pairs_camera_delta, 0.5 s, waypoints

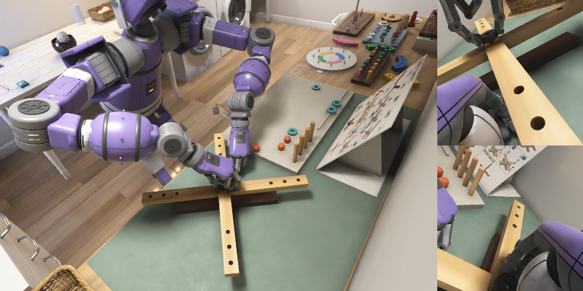R 12 111 789, 11 71 70, 99 -3 -13, 25, tips 15 27 124, 24 67 125, 6 67 125, -10 43 56. L 49 69 952, -7 72 69, -5 -70 72, 20, tips 15 -29 124, 24 -64 125, 6 -65 125, -10 -40 66. Base. Camera 736, -10 -71 -70

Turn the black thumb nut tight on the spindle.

R: position x=+2 y=+1 z=+1 rotation rx=+5.0 ry=+36.6 rz=+35.9 grip=-15 thumb thumb_x=+3 thumb_y=+26 thumb_z=-9 index index_x=-2 index_y=-15 index_z=-5 middle middle_x=+0 middle_y=-13 middle_z=-5 ring ring_x=+0 ring_y=-1 ring_z=+1 | L: position x=+0 y=+0 z=-1 rotation rx=+0.0 ry=-0.4 rz=-0.3 grip=+1 thumb thumb_x=+0 thumb_y=+0 thumb_z=+0 index index_x=+0 index_y=+0 index_z=+0 middle middle_x=+0 middle_y=+1 middle_z=+0 ring ring_x=-1 ring_y=+0 ring_z=+0 | base forward=+0 left=+0 turn_left=+0.0
